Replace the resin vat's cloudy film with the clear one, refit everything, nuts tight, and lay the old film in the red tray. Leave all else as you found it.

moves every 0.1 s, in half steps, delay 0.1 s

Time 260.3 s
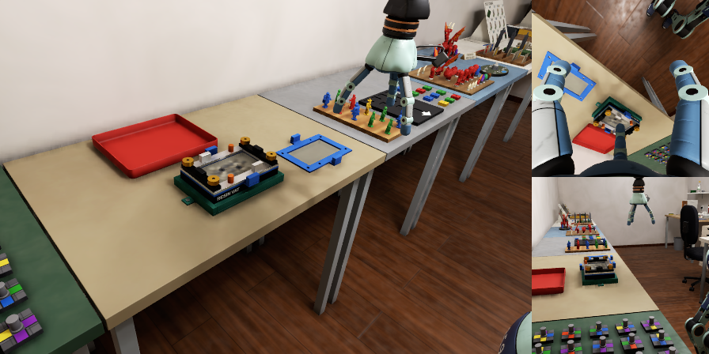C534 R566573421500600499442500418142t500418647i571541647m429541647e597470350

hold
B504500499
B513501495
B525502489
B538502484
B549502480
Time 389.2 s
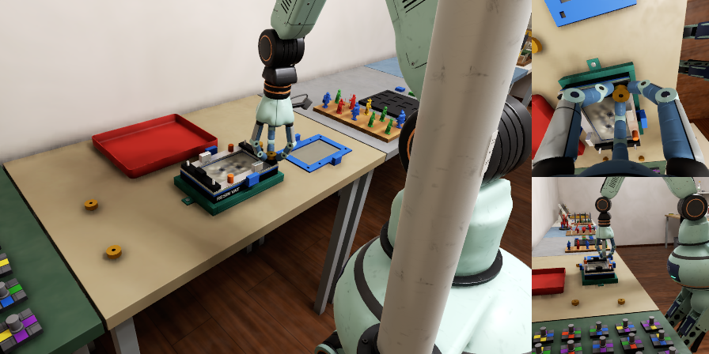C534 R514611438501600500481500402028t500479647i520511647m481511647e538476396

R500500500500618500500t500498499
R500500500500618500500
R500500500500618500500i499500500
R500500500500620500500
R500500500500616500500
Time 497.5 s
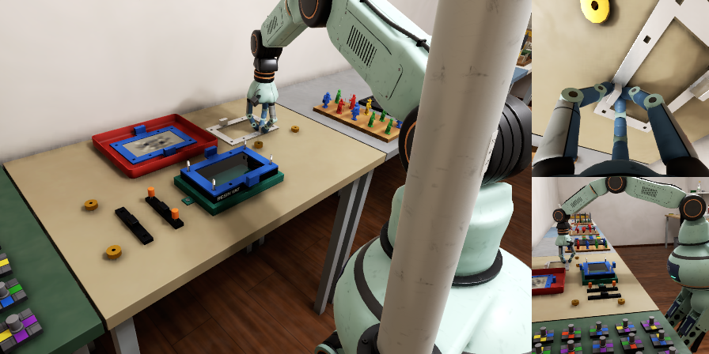C534 R509626505501600499430501571008t500480647i504507647m493503643e534522432

Ri465475457m533482466
Rt500535476i465474456m534481465
Ri465474457
Rt500534477
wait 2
R500486500
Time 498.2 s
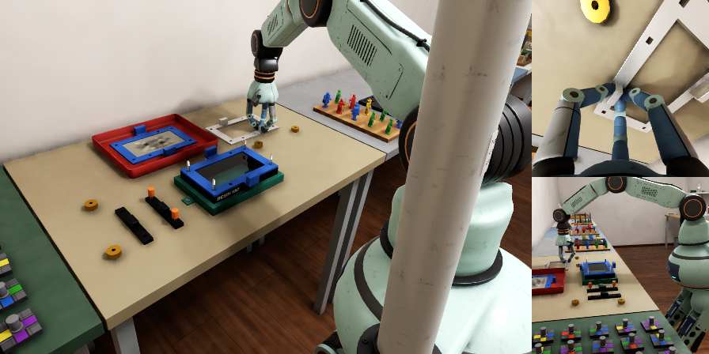C534 R509626505500600499430501571006t500482646i502507646m494503643e534522432

R500468500
R500448500
R499434496
R498420480
R497416457
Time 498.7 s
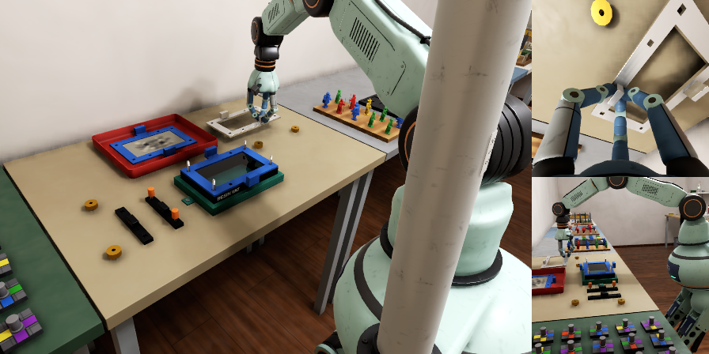C534 R508616504501600499430501571004t500482645i502505646m494504643e535516430

R496434429
R497464409500502500500
R496484399
R493494396
R495498395
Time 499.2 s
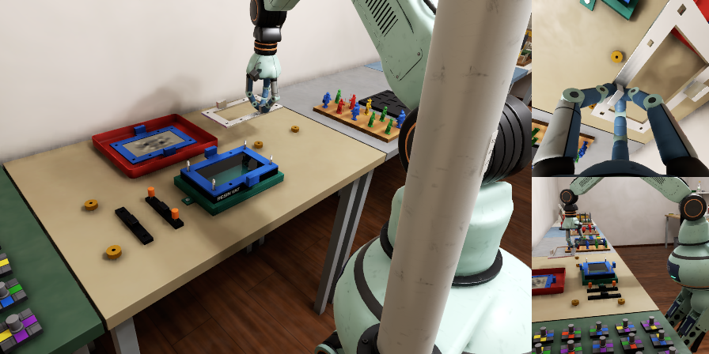C534 R507602485501600500430501572004t500482645i502505645m494504643e536493416

R495498398
R495500401
R496498408
R496498423
R498498446
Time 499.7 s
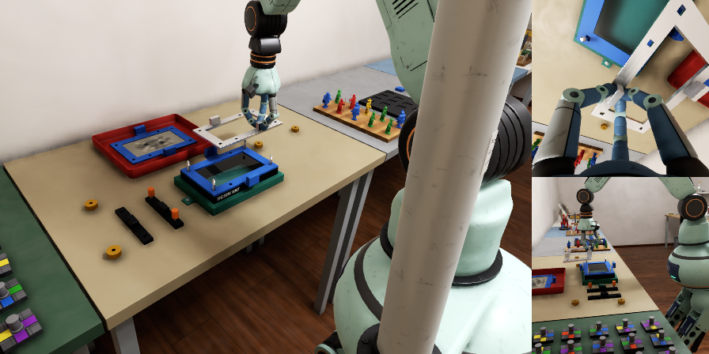C534 R506602457501600500430501572004t500482645i502505645m494504643e536480400

R500500473
hold
R500498500
hold
hold
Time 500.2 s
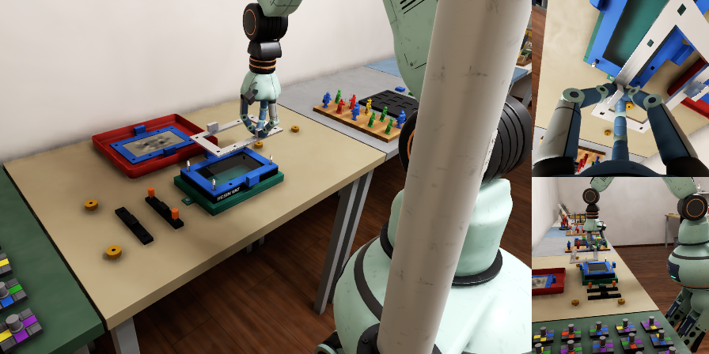C534 R506602449501600499430501572004t500482645i502505645m494504643e537477397

R500498500500500503500
hold
hold
R498500483500500503500
R498500464500498506500
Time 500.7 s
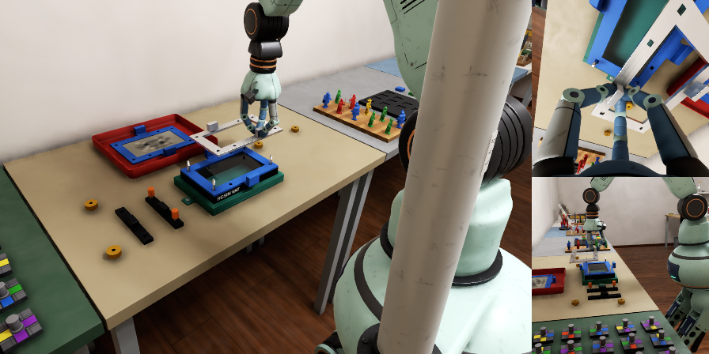C534 R506602449500600499430501572004t500482645i502505645m494504643e537477397

R497498449501494507500
R498498440499494508500
R498502438499494508500
R498508440499494508500
R498518459499494508500
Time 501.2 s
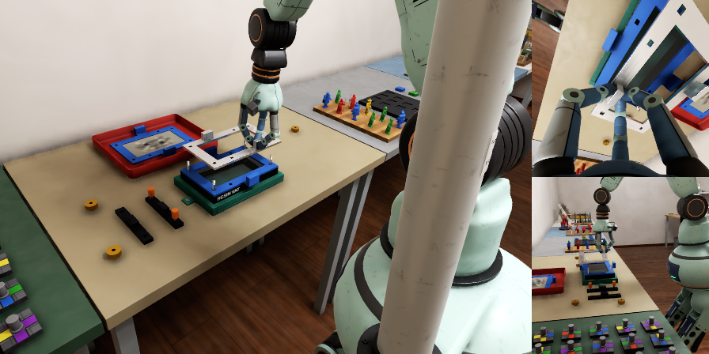C534 R505602434494600499427496568004t500482645i502505645m494504643e539472390

R500526476501496507500
R499520490
R500510497499500501500
R500506500
R500506500
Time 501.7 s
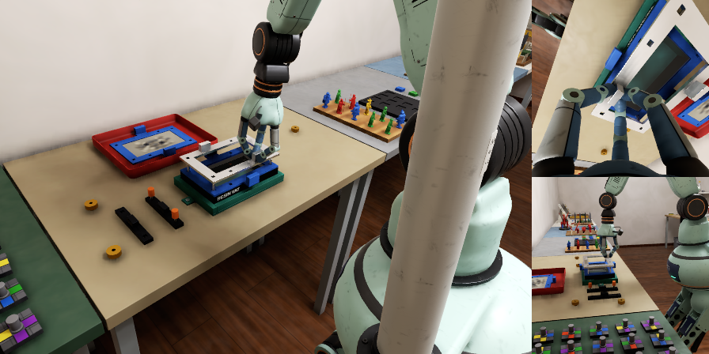C534 R504607429490600499426494567004t500482645i502505645m494504643e538472389

R500506500
R500506500
R500504500
hold
hold
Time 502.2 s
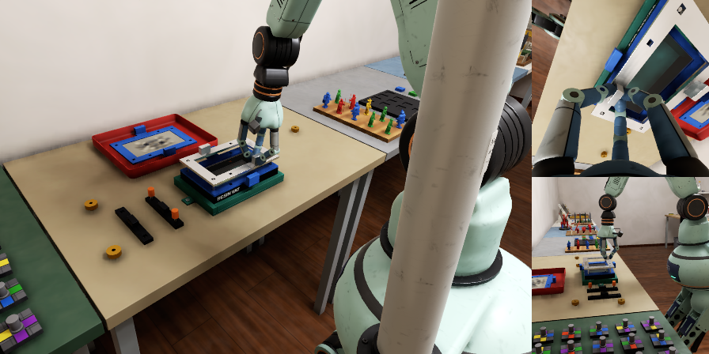C534 R504609429490600499426494567004t500482645i502505645m494504643e538473391

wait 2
R500512500
R500524500
R500524500
R500518500
R500510500
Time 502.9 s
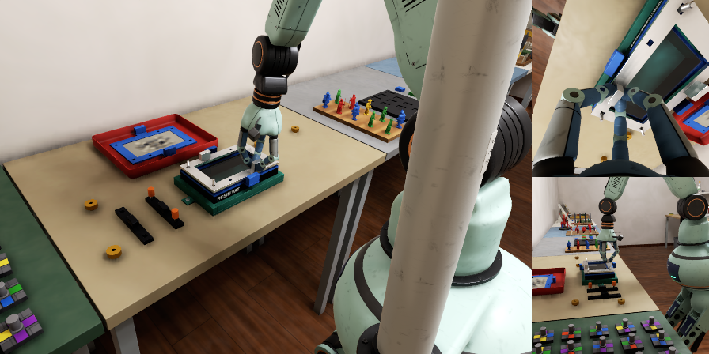C534 R504614429490600499426494567004t500482645i502505645m494504643e536475393

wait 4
Rt500518491i479486482m520489485
Rt500499500i499500500m501500500
Rt500498500i502501500m498501500
R500500500t500496500i503501499m497502500
Rt500491500i512505499m490505501
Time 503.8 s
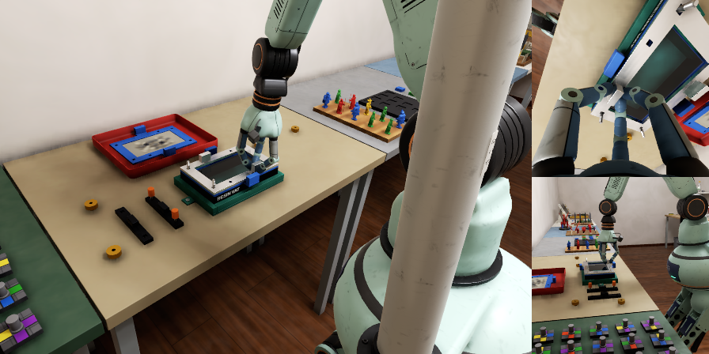C534 R504614429490599499426493567010t500480646i505507647m492505644e535476394

Rt500490500i515506500m487507502
Rt500496501m488506503
Rt500503501i508503501m494504502
hold
hold
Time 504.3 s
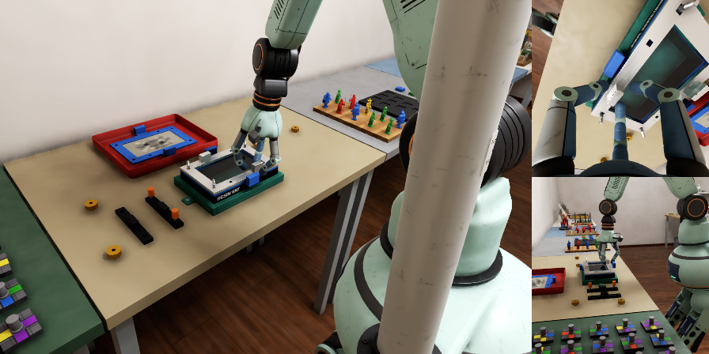C534 R504614429490599499426493567034t500474647i520513646m479512646e535476394

Ri501500500
Rm499500500
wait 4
R500486500t500504499i496497499m504498499
R497472500500498500500t500516494i481489491m519489491
R486468494501496499500t500506498i493496497m507496497
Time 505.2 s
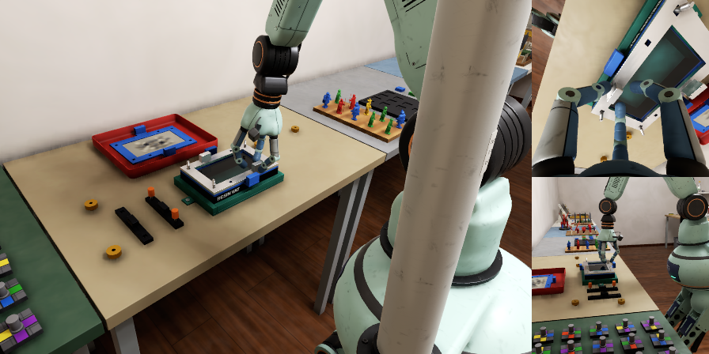C534 R504612429490599499426493566029t500478646i519511646m480511646e536475393

R468470488501494499500t500516492i482489489m518489489
R442478480500488497500t500494503i508505505m492505505
R418488471502484496500t500492504
R409496466502482496500i511507506
R403498463500480497500
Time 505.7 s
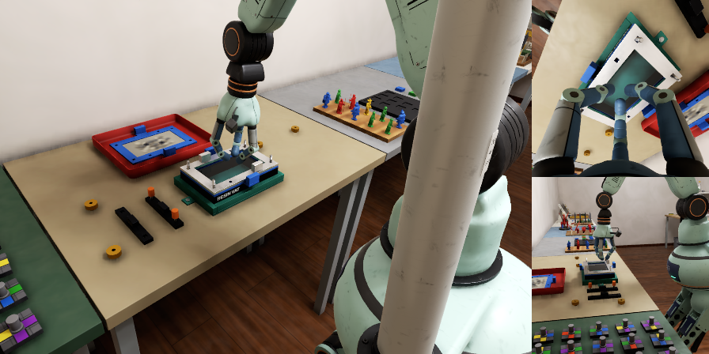C534 R490607424493600499419495558021t500481646i515509646m485509645e533474388

R403500463500480497500
R403500463502480496500
R403500463502480496500
R404504465500480497500
R413518468500482497500
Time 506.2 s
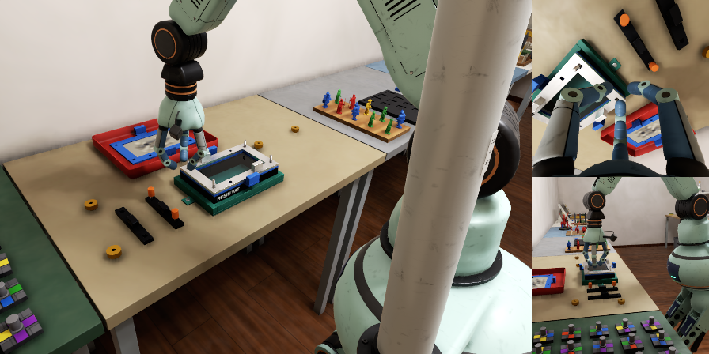C534 R460607413498600500408498540026t500479647i518511646m482511646e516482384

R424534471500482497500
R452542482499486499500
R476542492499490499500
R493526498
hold
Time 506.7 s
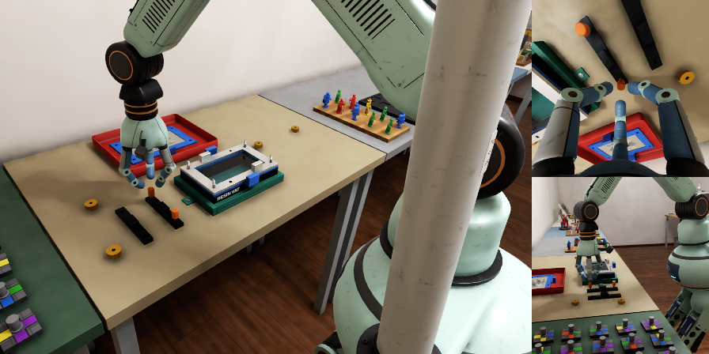C534 R449616408501600499404501529026t500479647i518511646m482511646e506491384

hold
hold
hold
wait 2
R501508501500456500500
R501518501499420501500
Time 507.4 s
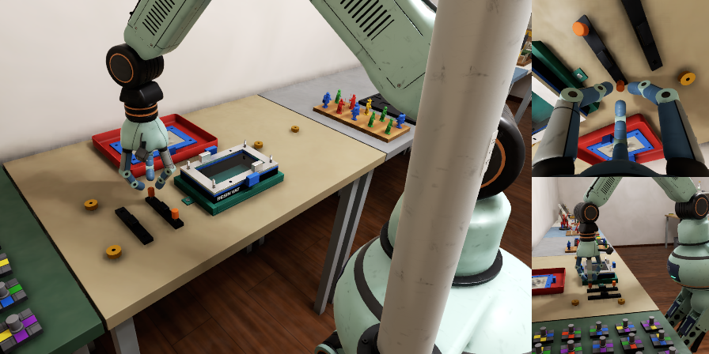C534 R449616408501600499403501525026t500479647i518511646m482511646e506492384

R500524500499442501500
R500524500500480500500
R500514500
hold
hold
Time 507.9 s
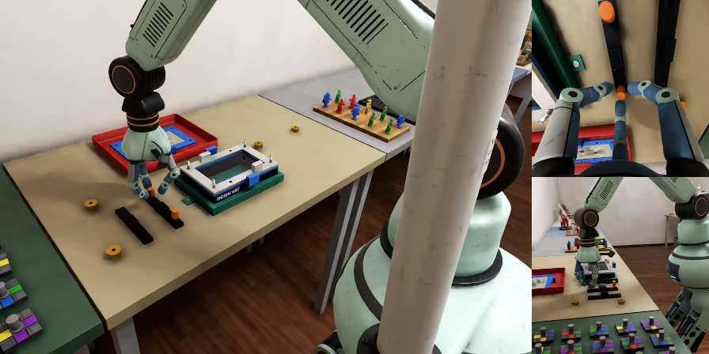C534 R449621408501600499401501490026t500479647i518511646m482511646e504495385

Rt500505500i496498500m504497500
hold
Rt500505500i496497500m504497500
Rt500505500i496497500m504498500
Rt500505500i496497500m504498500
R500502500t500505500i496498500m505498500
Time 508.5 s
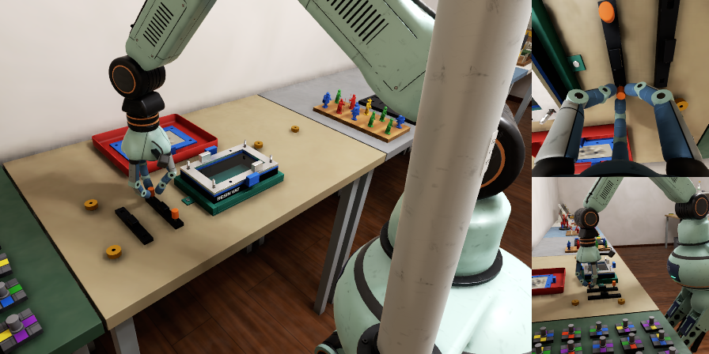C534 R449621408501600499400501490013t500486647i513507647m487507647e504495385

Rt500501499i499499499m501499499
Rt500508496i489494494m511494494
Rt500515491i480488486m520488486
R500500500t500520488i474485481m526485481
Rm525486481
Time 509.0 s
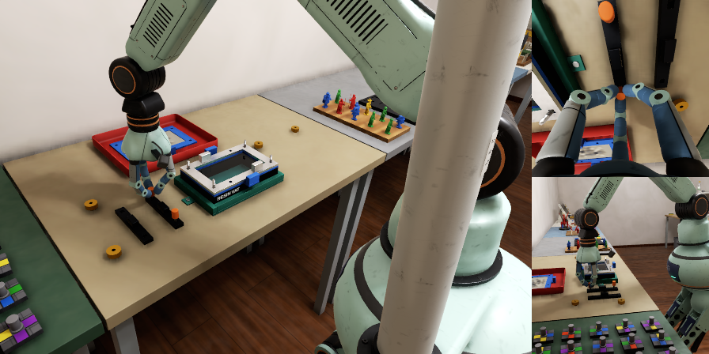C534 R449622408501600499400501490008t500489646i511506646m489506646e503495386

Ri476487482
hold
Rm524486482
hold
R500498500
R500486500
R500472500
R501456501
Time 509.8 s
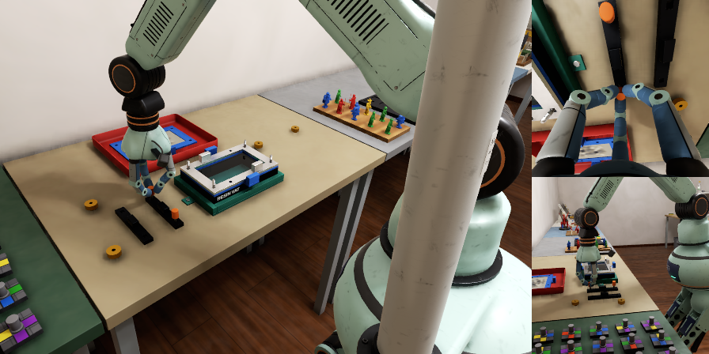C534 R449620408501600499400501490008t500489646i511506646m489506646e504494385

R504444504
R519430518
R535428536
R552446556
R567474569
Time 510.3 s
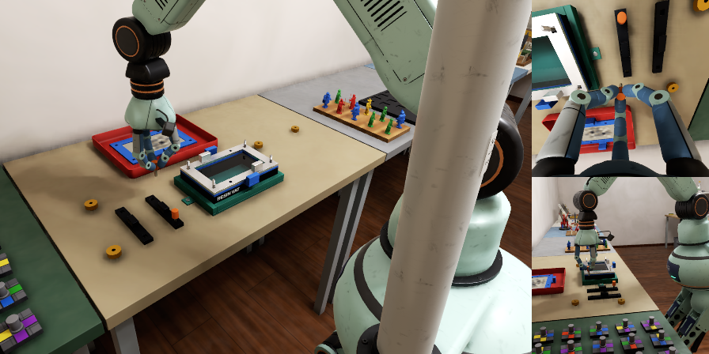C534 R453604413500600499400500490008t500489646i511506646m489506646e513485384

R573490577
R575498575
R576502577503500500500
R573504577
R569510572
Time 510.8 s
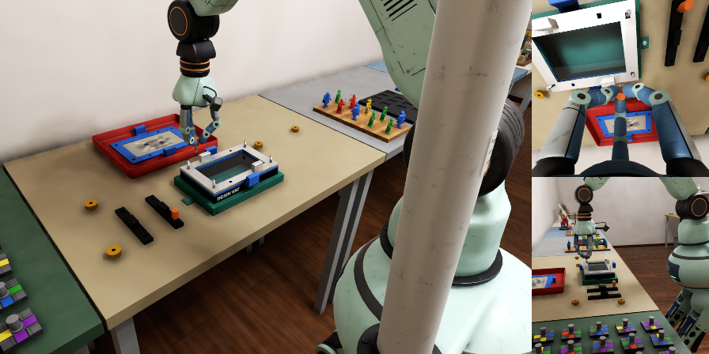C534 R473601433500600499400500490008t500489646i511506646m489506646e523480391

R565518568
R552520553
R535520536
R517512519
R505504506
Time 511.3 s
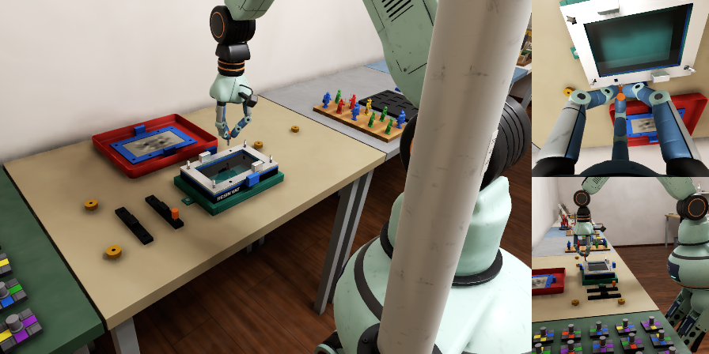C534 R489605449500600499400500490008t500489646i511506646m489506646e529483399

hold
hold
hold
hold
hold
R500510500500500497500
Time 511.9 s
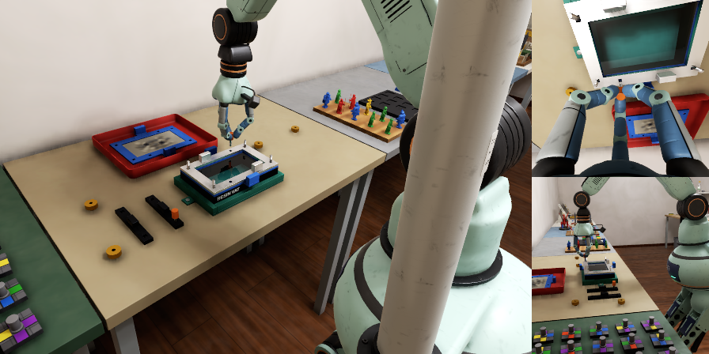C534 R489605450500600499400500490008t500489646i511506646m489506646e528483399

R500518500499500496500
R499516501
R500510500
R500508500
R500508500
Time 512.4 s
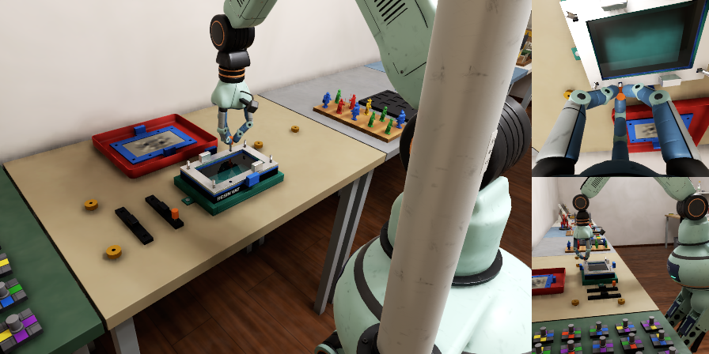C534 R489609450502600499400502490008t500489646i511506646m489506646e527485401

R501508501
R501506501
R500506500
R500508500
R500506500
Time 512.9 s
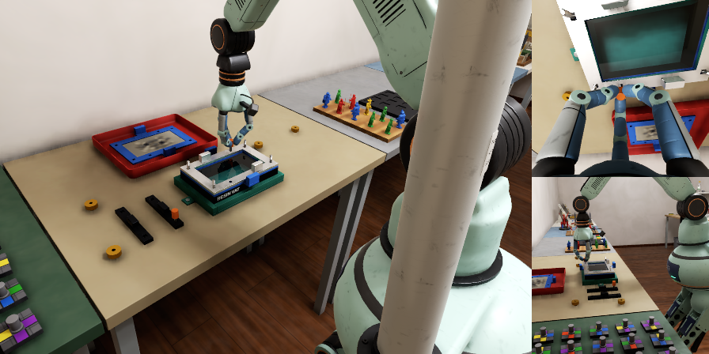C534 R489611450502600499400502490008t500489646i511506646m489506646e526486402

R501504499
R501506499
R500506500
R500504500
R500504500
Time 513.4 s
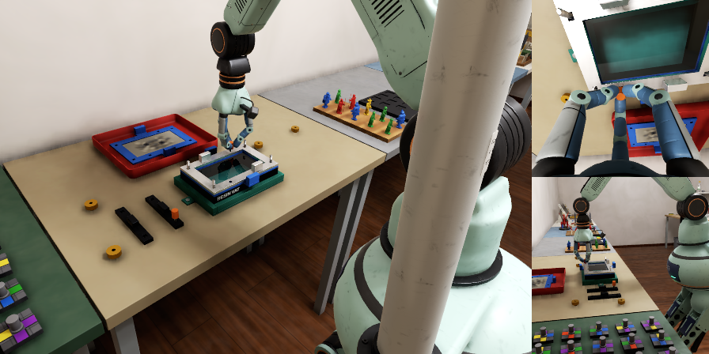C534 R489612450502600499400502490008t500489646i511506645m489506646e526487402

hold
hold
hold
R500504500
R500510500
R500512500
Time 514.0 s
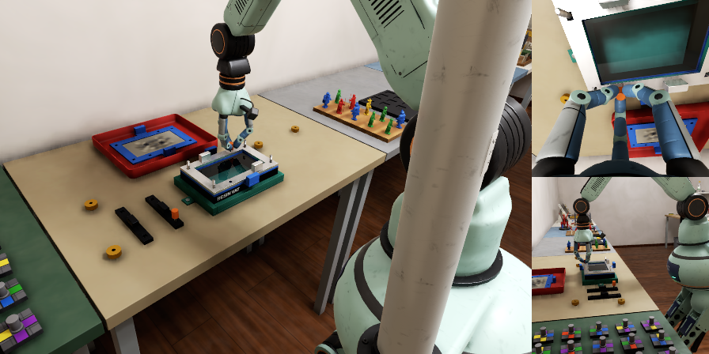C534 R489613450502600499400502490008t500489646i510506645m489506646e526487402

R500512500
R500510500
R500510500
Ri476488484
hold
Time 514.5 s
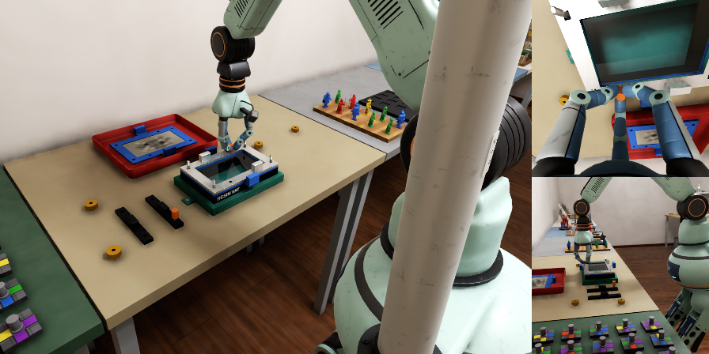C534 R489614450502600499400502490007t500489646i510506645m489506646e525488403

hold
R500504500t500510495i487493493m513492492
R500500500t500499500i499500500m501500500
R499500501t500498500i502501500m498501500
Rt500496500i503502500m497502500
Rt500493500i505503500m494503500
R500500500t500492500i506504500m494503500
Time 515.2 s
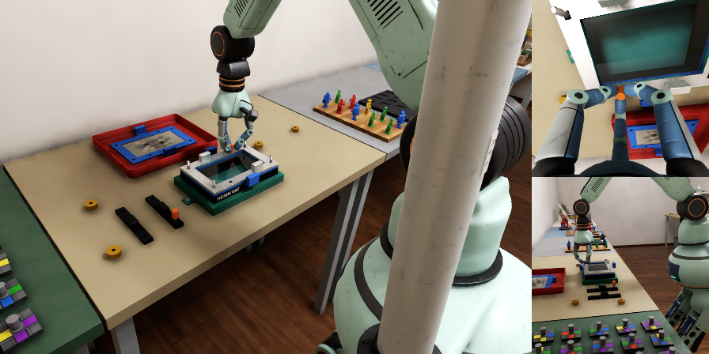C534 R489614450502600499400502490014t500485646i513507646m487508646e525488403

Rt500495500i504503500m496502500
hold
R500498500
R500486500t500500501
R499474496
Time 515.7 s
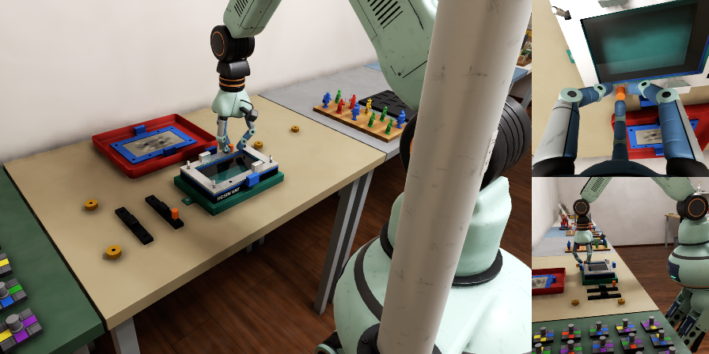C534 R489613450502600499400502490026t500479646i518511646m482510646e526487402

R491470478500494500500
R481472455500488500500
R470482430500484500500i500500501
R466492413500480500500
R462496403500478500500
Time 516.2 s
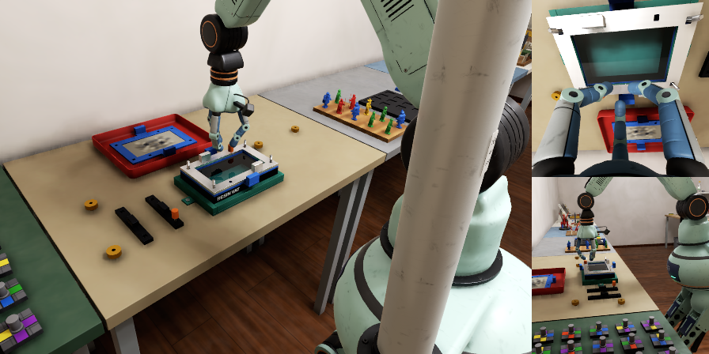C534 R484607438502600499402502481026t500479647i518511647m482510646e526482396

R459498403499478501500
R460500404499478501500
R460500404499476501500
R462502403497476500500
R462504406499478501500
